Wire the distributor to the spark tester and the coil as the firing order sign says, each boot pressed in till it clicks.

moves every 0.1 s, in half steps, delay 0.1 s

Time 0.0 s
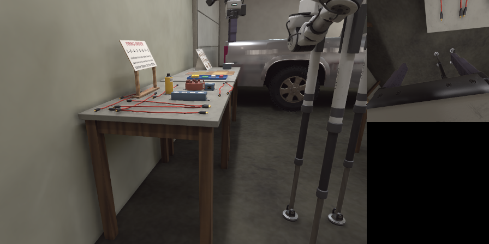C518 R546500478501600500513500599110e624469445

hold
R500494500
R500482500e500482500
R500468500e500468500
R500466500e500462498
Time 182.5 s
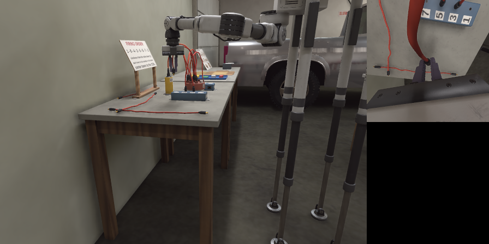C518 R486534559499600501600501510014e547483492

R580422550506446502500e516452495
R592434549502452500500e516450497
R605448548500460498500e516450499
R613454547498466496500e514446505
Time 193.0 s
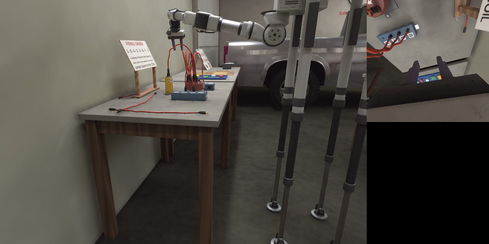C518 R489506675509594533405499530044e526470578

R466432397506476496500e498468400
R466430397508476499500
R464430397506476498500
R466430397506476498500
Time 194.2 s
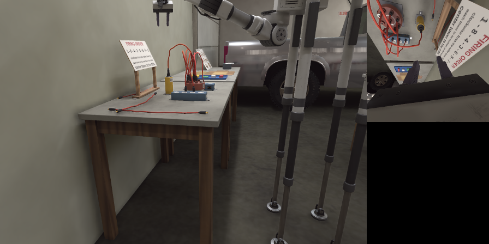C518 R469473619492587548401500484044e530458531

R475606518510506503500e485566481
R474618524510508503500e483572491
R474622528512508501500e482578499
R476624528512508501500
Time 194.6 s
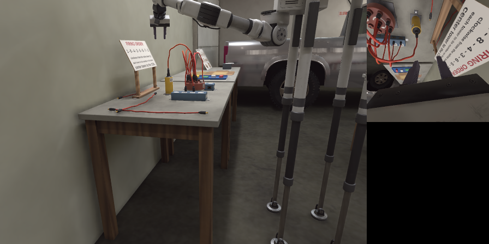C518 R464490620492584554401499486044e527471527

R476624528512508501500
R476622528512508501500
R476622528512508501500e490578519
R476624528512508501500
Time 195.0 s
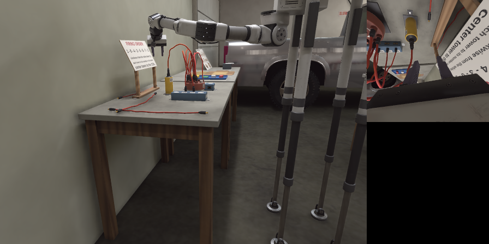C518 R459518626495579562400500492044e524489528

R474622528510508503500
R476622528510506501500
R478618526510506501500e501570542
R480610521510506501500e503560542
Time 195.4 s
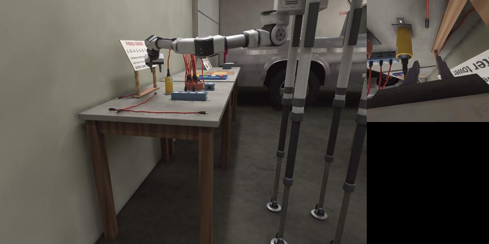C518 R454542632498574568400500498044e524505535

R485596517508506501500
R489576513506504500500
R493556510
R496534504
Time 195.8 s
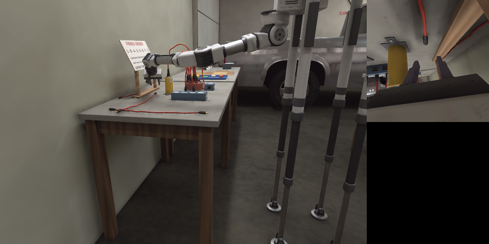C518 R450562636501569572400500502044e524516543

R498516500
R498506500
hold
hold
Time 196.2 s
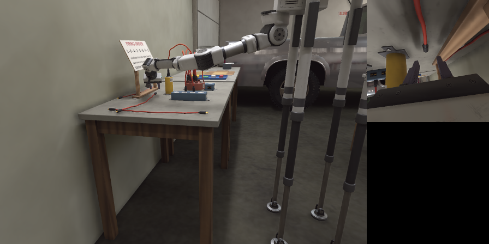C518 R450567637501569572400499502044e525518546

hold
R500504500502500498484
R500512498504502498500
R500524500506502498500
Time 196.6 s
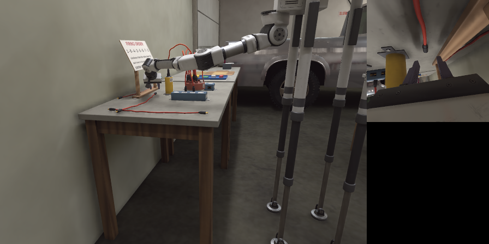C518 R450568637502569573400500502044e525518546

R500530500508502501500
R500530500
R500528498
R500518500
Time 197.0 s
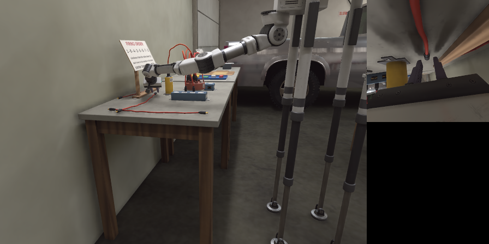C518 R450573636502566575400500503028e526522548

R500514500
R500506500
hold
hold
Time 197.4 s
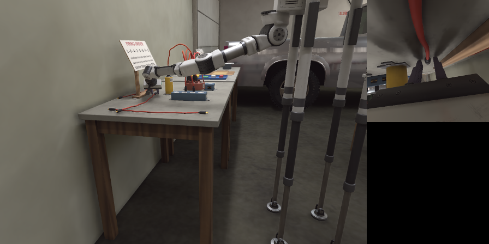C518 R450576636502566575400500503028e526523549

R500500500500500500472
hold
hold
hold
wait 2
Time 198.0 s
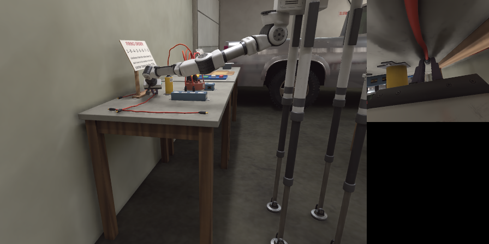C518 R450576636502566575400500503015e526523549

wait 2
R500496500
R500490500
R502480496
R507468489498502500500e494480475
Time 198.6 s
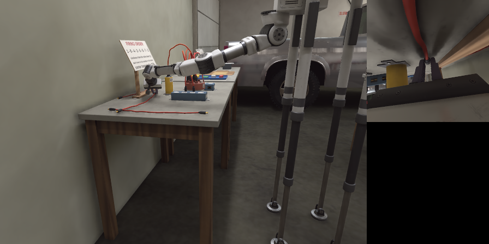C518 R450574636502566575400500503015e526523548

R518454477492504499500
R527442462488506501500
R542436447484506501500
R551432432480508500500
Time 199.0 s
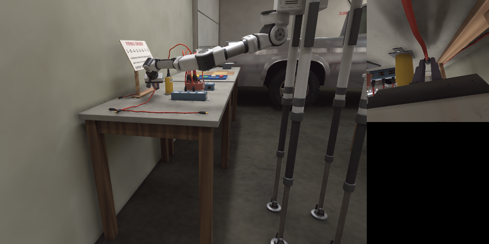C518 R454565631504570571400499506015e526518540

R560430422476510502500e511440411
R565430415474512502500
R567430413472512502500
R565430413472510502500
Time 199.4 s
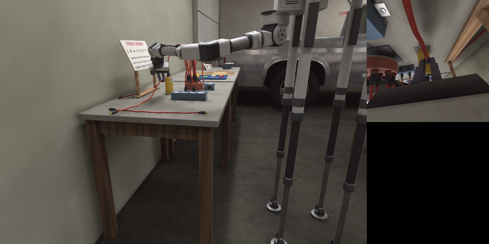C518 R466551615507581558401499512014e528508522

R565430415472510504500e525428436
R567430413474512504500e531424436
R567430413474512504500
R567428413474512504500
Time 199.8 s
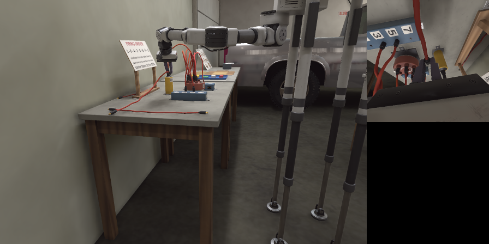C518 R480537598508591542402499519014e534494508

R567428413471510506500
R567428413471510506500e548428452
R567428413473510506500e554428454
R567430413473512506500e557430458
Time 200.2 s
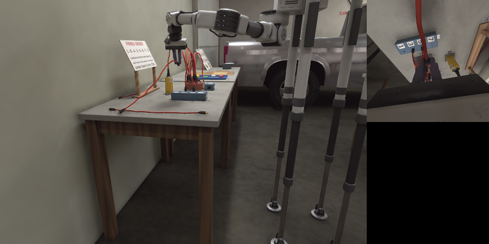C518 R493523580505597523403499526014e543480497

R567432419473512506500e559434462
R568436431475512506500
R572450455477512506500
R578464482481512507500
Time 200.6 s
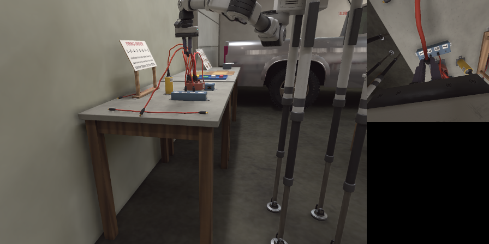C518 R507511565502600506406499533014e555467489

R583480517484514505500
R587494547486514505500e498460520
R587510571488514505500e477458538
R584520583490516505500e462460555
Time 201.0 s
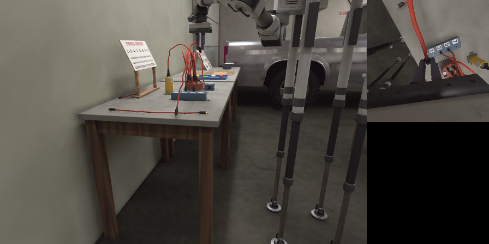C518 R524508570497600495409500542014e559460488

R577530590487518507500e438474575
R567538594485522509500e416494598
R552550598481524513500e408492625
R540560599479526514500e402510649
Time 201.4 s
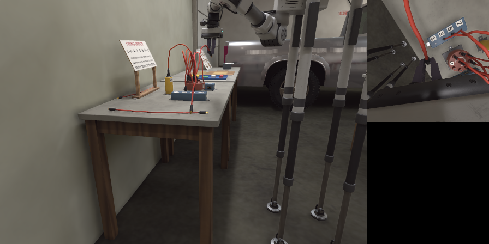C518 R537513585492599487415500552014e547454503

R532566603477528518500e414508672
R526570604476532520500
R514566601478536524500
R502560596480540525500
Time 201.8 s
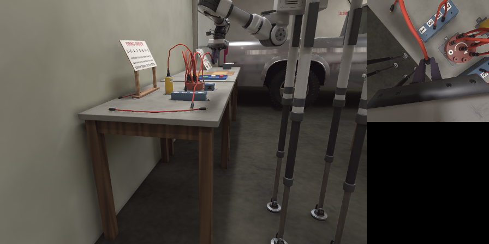C518 R544528608474593473428500570014e530455536

R481548591484544525500
R461538583486550523500
R442526576488556523500
R431518567490558521500e492528525
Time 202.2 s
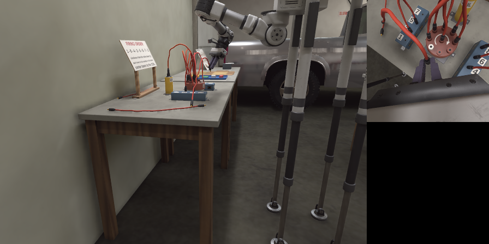C518 R539538625450583475454500589014e528457565

R432516553495552518500e488530499
R441518539497542514500e491520491
R458518527499530510500e496508494
R475518518500518506500e496506496
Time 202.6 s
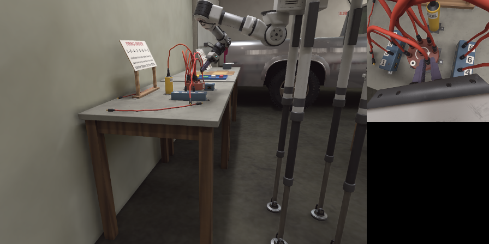C518 R527541636435576491486500599014e526461568

R487514507500508502500
R496510502
R498504500
hold
